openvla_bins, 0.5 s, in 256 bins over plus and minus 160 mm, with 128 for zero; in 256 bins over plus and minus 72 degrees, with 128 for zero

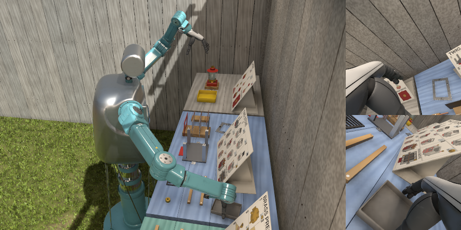R 252 431 1354, 3 87 50, 40 -47 79, 96, tips 15 -12 123, 24 104 125, 6 106 125. L 144 -374 1716, 3 87 50, -99 10 -11, 96, tips 15 12 123, 21 -106 124, 4 -106 125. Base. Camera 1073, -3 -87 -50

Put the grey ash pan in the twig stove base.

128 128 128 128 128 128 185 128 142 130 128 122 129 128 120 128 128 128 128 128 128 128 255 128 128 128 128 128 128 128 128 128 128 128 128
